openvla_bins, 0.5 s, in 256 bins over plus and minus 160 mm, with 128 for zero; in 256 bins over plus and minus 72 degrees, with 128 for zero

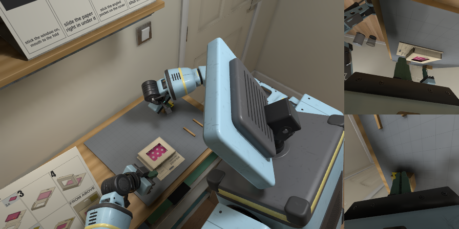R -21 -36 1256, 32 29 90, -61 79 -4, 3. L -69 229 997, 52 0 85, -71 -55 44, 0. Base. Camera 990, 3 -65 -76

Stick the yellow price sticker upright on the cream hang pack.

129 126 126 128 128 128 0 128 128 128 128 128 128 0 128 128 128
